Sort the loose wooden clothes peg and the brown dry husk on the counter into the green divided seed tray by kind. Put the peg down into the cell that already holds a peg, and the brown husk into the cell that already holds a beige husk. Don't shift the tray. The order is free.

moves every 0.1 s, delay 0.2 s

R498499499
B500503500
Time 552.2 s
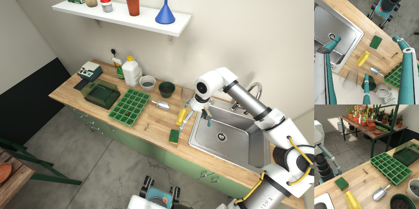C555 R547660337500600500405500532175t500404700i583548700m417548700e605603271

B501512500
B503525500
B504539500
B505550500
B506558500
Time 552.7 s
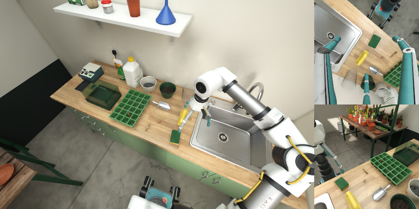C555 R544660338499600500405499532175t500404700i583548700m417548700e601603273

B507563501
B507566501
R502499499 B506566500
B506564500
B506560501
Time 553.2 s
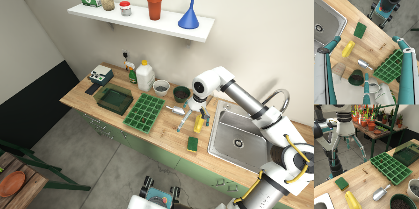C555 R545660337500600500405500532175t500404700i583548700m417548700e603603272

B506553501
B504544500
B503533500
B502521500
hold
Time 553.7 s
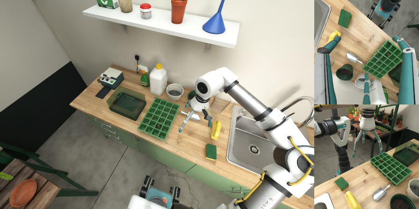C555 R548660336500600500405500532175t500404700i583548700m417548700e608604270

hold
hold
hold
hold
hold
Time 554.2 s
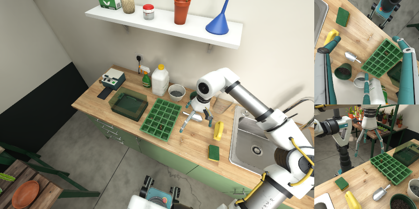C555 R548660336500600500405500532175t500404700i583548700m417548700e606604270

R496504501500502499500t500503500i497499500m503499500 B500500500
R499512501500504500500t500509500i492496500m508496500
R505526501500508500500t500512500i490494500m510494500
R510539501500511500500t500511500i491494500m509494500
R511551502500514500500t500511500i491494500m509494500
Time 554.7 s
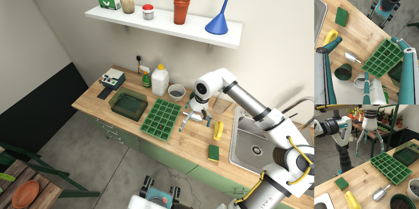C555 R548664337500600500407500536161t500413700i575544700m425544700e606605271

R512557503500517500500t500511500i491495500m509495500
R513561504500518500500t500511500i490495500m510495500
R513562504500518499500t500511500i490495500m510495500
R513560504500516499500t500511500i490494500m510494500
R513557503500514499500t500511500i491494500m509494500e510521503
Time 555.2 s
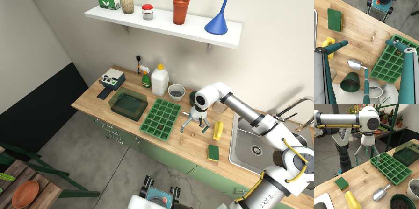C555 R553687339500600500417500556126t500431700i560535700m440535700e612614272

R513553503500510500500t500511500i490494500m510494500
R514550503500507500500t500511500i490494500m510494500
R513546504501504500500t500511500i490494500m510494500
R513543504t500512500i490494500m510494500
R510534503t500512500i490494500m510494500
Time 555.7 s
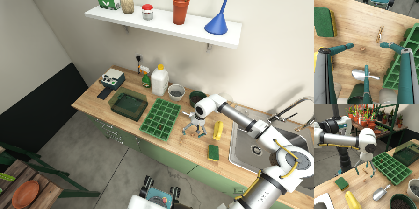C555 R559710340500600499426501567089t500450700i544525700m456525700e615622274

R507524501t500512500i489494500m511494500
R504513501500500500500t500512500i489494500m511494500
Rt500501500i495497500m505497500
Rt500509498i489494498m511494498
Rt500503500i498499500m502499500
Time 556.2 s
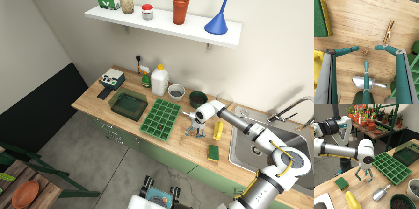C555 R562720341500600500427500568055t500467700i530517700m470517700e617627274

Rt500505500i497498500m503498500
Rt500508498i489494497m511494497
Rt500501500i499499500m501499500
Ri502501501m498501501
R497498499
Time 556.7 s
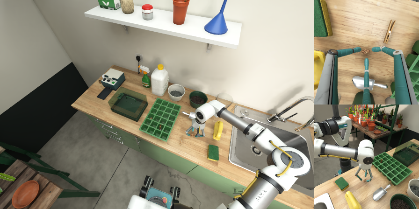C555 R562720341500600500427500568033t500476698i519511698m481511698e617628274

R497497499
hold
R498498499
hold
hold
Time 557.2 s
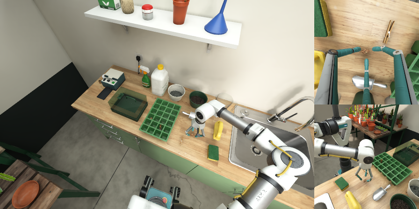C555 R562720341500600500427500568043t500472699i524514700m476514700e617627274

R500505499500496500500t500505500i495497500m505497500
R501511499500491500500
R503515500500488500500t500505500i495497500m505497500
R503514500501487500500t500505500i495497500m505497500
R502508500501491500500t500505500i495497500m505497500
R500504499t500505500i495497500m505497500
Rt500505500i495497500m505497500
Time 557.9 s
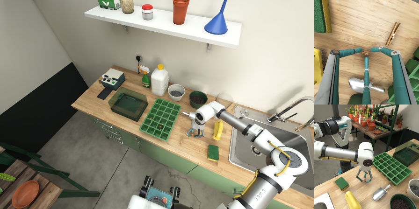C555 R563724341500600500419500559029t500479699i518510700m482510700e617630275

Rt500505500i495497500m505497500
Rt500505500i495497500m505497500
Rt500501499i498499499m502499499
Rt500503499i495498498m506497498
hold
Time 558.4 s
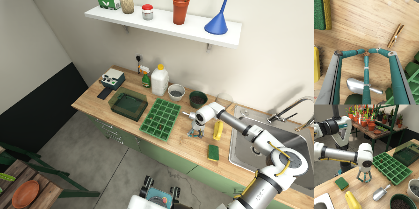C555 R563725342500600500417500556015t500486700i512506700m488507700e618631275

Rm505497498
Rt500502499i496500499
hold
hold
hold
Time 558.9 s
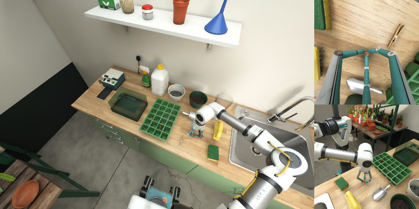C555 R563725342500600500417500556014t500487699i511505699m488507700e618631274

R498492499
R497483500
R495468501e497486497
R493455502e495480496
R487446505500499500500e490475499
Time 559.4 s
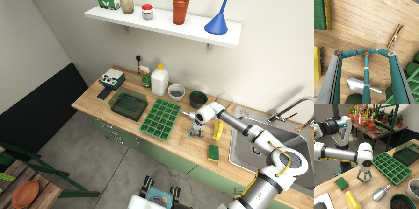C555 R563723341500600500417500556014t500487699i511506699m487507700e618630274

R478445508500497500500t500501500i496501499m505496498e485478506
R463456515500495500500e475481518
R449470521500492500500
R439485526499491499500
R434493529500490499500
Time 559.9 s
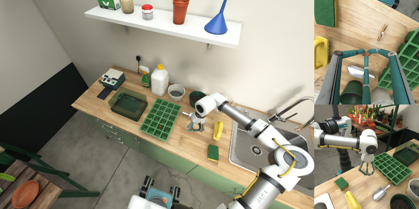C555 R555703345500600500415499553014t500486699i510507699m487506699e609620279

R432497529500489500500i497499499m506498498
R432499528501489500500
R432499528501489501500
R432499528501489500500
R432499529500489500500
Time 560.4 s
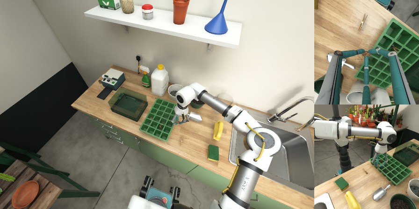C555 R529700357500600500408501540014t500486699i511507699m487506699e588620295

R432499529501489500500
R433500528501490500500
R435501528501490501500
R442507524501491500500
R452515520501492500500
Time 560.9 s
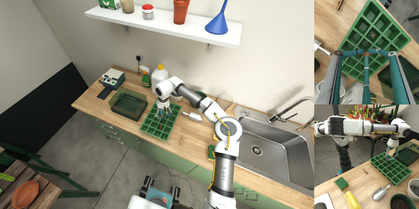C555 R505700368500600499404501526014t500486699i511506699m487507699e567623305

R468523513501495500500
R482528506
R493527502
R498523500
R499515499
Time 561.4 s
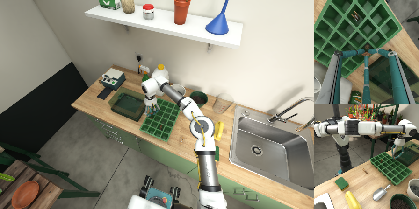C555 R487708376500600500401500517014t500486699i511506699m487507699e548633310

hold
hold
hold
hold
hold
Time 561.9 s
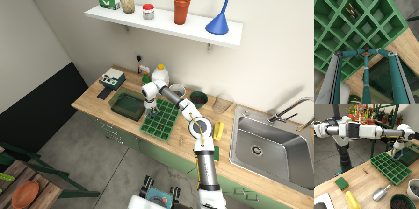C555 R487713376500600500401500517014t500486699i511506699m487507699e548635310

hold
R500499499
hold
Rt500502499i497498499m506499499
R500499498
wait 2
Ri495500499m505496498
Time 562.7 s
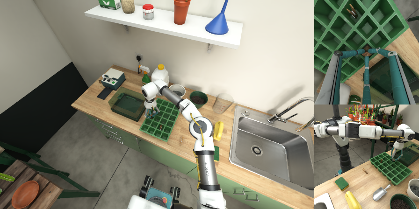C555 R487713376500600500401500517014t500487699i511505699m488508700e548634310

Rt500501500i498500499m503498499
Rt500501500i501500500m500501500
Rt500499500i501500500m499501500
Rt500498500i501501500m499501500
Ri501501500m499501500
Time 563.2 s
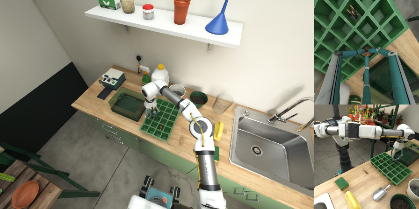C555 R487713376500600500401500517016t500487699i512506699m487509700e548634310

hold
R499496499i502502500m499500500
R499491499t500499500
R499481499
R499471499
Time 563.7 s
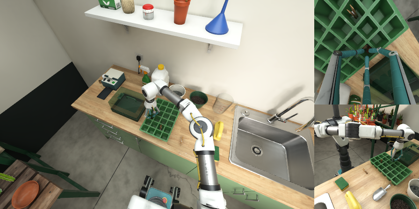C555 R487712375500600500401500517020t500484699i514508699m486509700e548634310

R499467499
R499471499
R499480499
hold
R499495499
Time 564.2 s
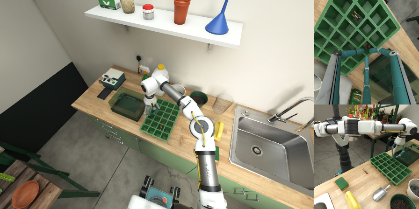C555 R487702376500600500401500517021t500484699i515508699m486509700e547629309

hold
hold
hold
R502499496501498499500t500496500i502502500m497501499
R506499492502495497500t500491500i507505500m492504499
R512498484503491494500t500490501i509505500m491505500
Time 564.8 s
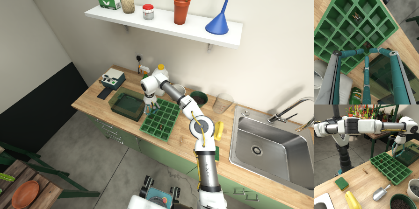C555 R487701375500600500401500517021t500484699i515508699m486509700e547629309

R518498477504488492500
R523498472505485490500t500497500
R526498469506483489500e527471486
R527498467506482487500e525472485
R527498466507481487500e524471483
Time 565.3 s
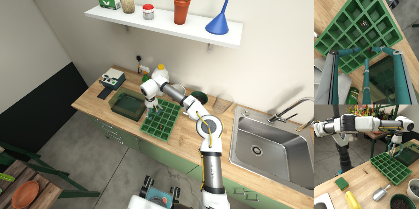C555 R493701370508600505400507505042t500473700i524513700m477514700e554623307

R528498465506481487500
R528498466506481487500
R528498466506482487500
R528498466506482487500
R528499466506482487500
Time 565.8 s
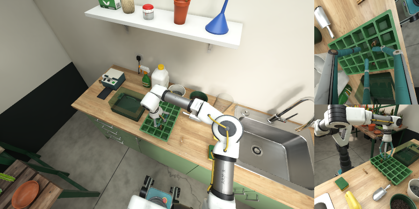C555 R505700357522596519405526480042t500473699i524513700m476514700e565611299

R528499466506482487500
R528499466506481487500
R528499466506481487500
R529499465506481487500
R529499466506482487500
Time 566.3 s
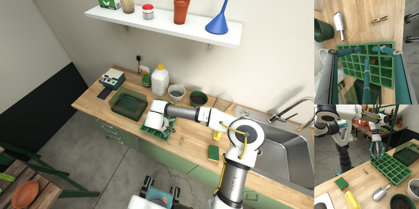C555 R519699344532587537422546458042t500473699i524513700m476514700e574600289

R529500466506482487500e514481477
R528501466507482487500
R527506467507482487500
R526512469506482488500
R521523475505483488500
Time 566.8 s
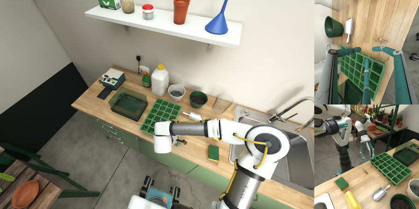C555 R531699332535578552442562447042t500473699i524513700m476514700e578593282

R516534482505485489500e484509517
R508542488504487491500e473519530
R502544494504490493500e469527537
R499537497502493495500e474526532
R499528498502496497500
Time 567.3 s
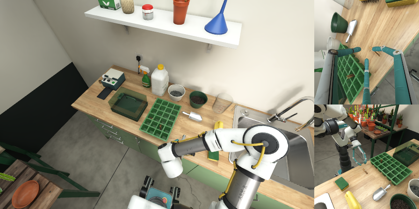C555 R539710324532567567468574441042t500473699i524513700m476514700e572596288

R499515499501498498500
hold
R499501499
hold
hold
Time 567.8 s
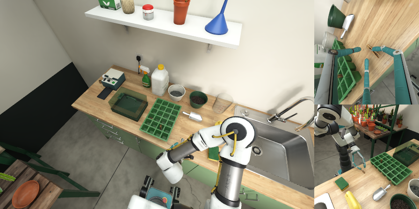C555 R539719324531564570474577441042t500473699i524513700m476514700e567602294

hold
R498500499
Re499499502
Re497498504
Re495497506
